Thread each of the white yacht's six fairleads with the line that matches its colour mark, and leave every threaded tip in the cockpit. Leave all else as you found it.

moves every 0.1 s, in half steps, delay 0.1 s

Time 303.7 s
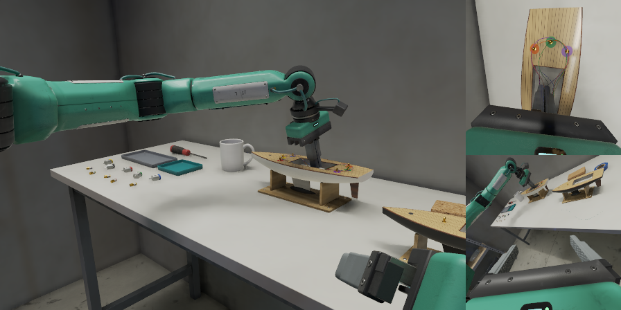C514 R533546311500544590588542480110e466578230 L551568472522597512422525442001e445520479

hold
L499496499
hold
hold
hold
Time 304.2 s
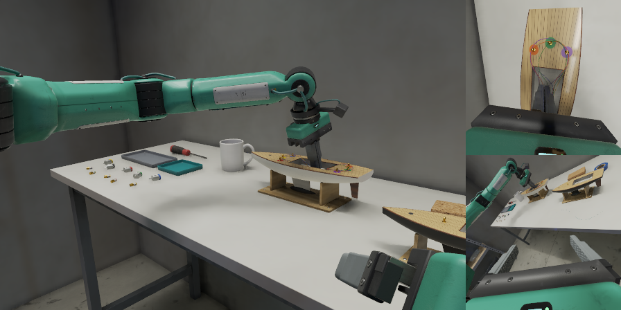C514 R533546311500544590588542480110e466578230 L551568472522597512422525442001e445520479

L497498497500498500508
hold
hold
L499498499
L499492499
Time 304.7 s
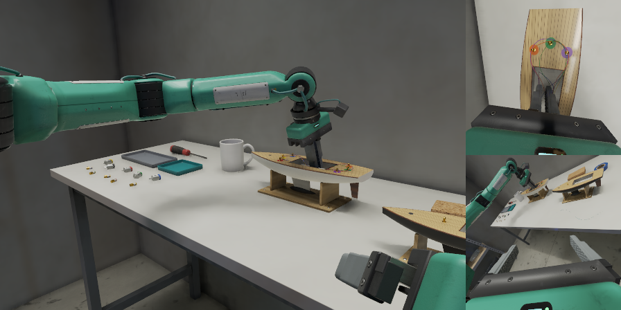C514 R533546311500544590588542480110e466578229 L551568472522597512423525441008e446520479

L499478499
L499464499
L497460497
L497468497
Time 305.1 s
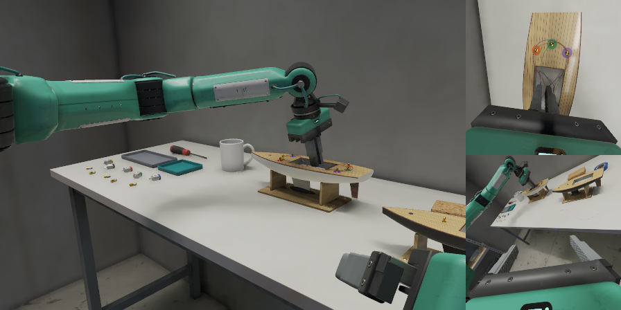C514 R533546311500544590588542480110e466578230 L551565472522597512423525441008e446519479

L499482499
hold
hold
hold
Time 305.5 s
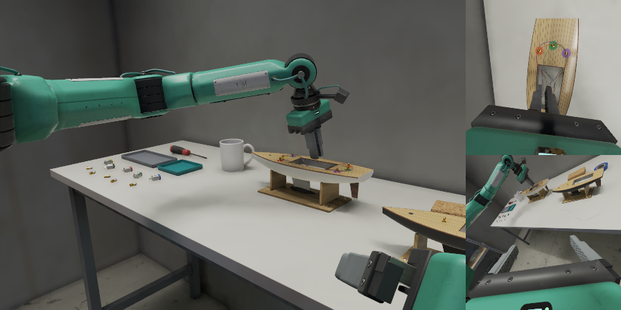C514 R533546311500544590588542480110e466578230 L551561472522597512423525441008e446518478

L487476498503500497503
L477454500504500496509
L463434503504500493500
L452424502506500492506
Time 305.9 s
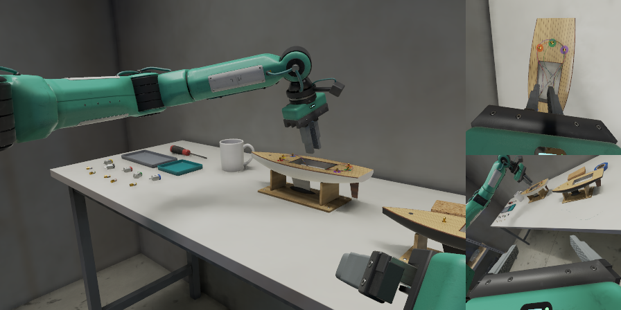C514 R533546311500544590588542480110e466578230 L548555472524596514423527442017e444517480

L446420505507500490500
L446420505509500492505
L450422504509500492500
L452428502507500493500
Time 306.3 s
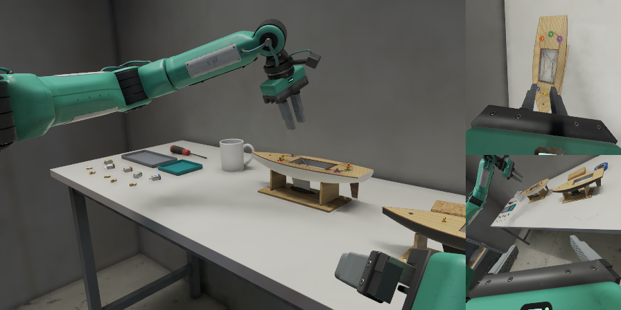C514 R533546311500544590588542480110e466578229 L537538474531593519426536444028e434513484

L463446503506500494500
L476464501
L489482500501500499500
L497492497501500499503
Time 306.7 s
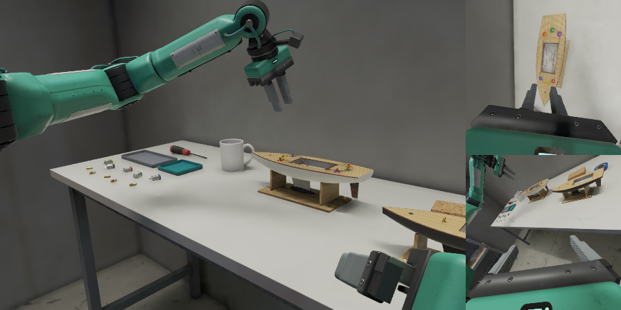C514 R533546311500544590588542480110e466578230 L531528475534591522427541445028e428512486

hold
L497498497
hold
hold
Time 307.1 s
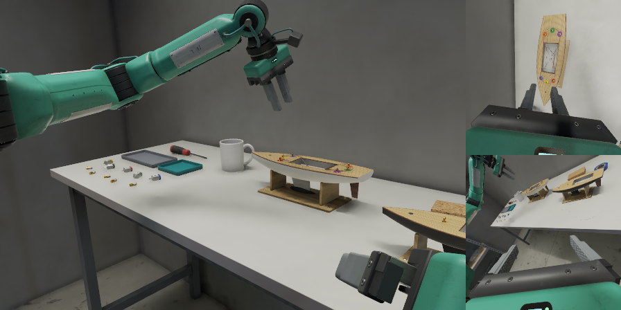C514 R533546311500544590588542480110e466578230 L531528475534591523427541445031e427512486

hold
hold
hold
hold
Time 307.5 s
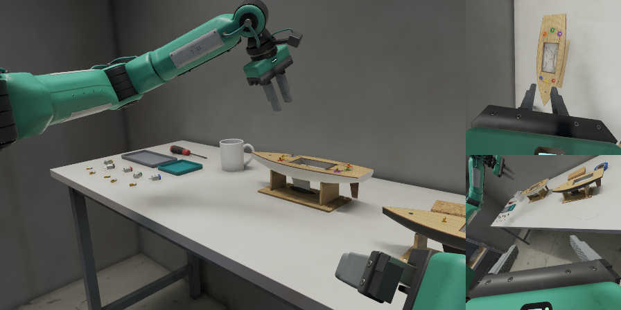C514 R533546311500544590588542480110e466578230 L531528475534591523427541445031e427512486

hold
hold
hold
hold
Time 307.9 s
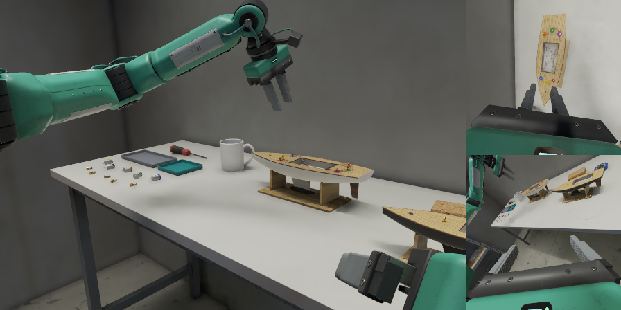C514 R533546311500544590588542480110e466578230 L531528475534591523427541445031e427512486

done
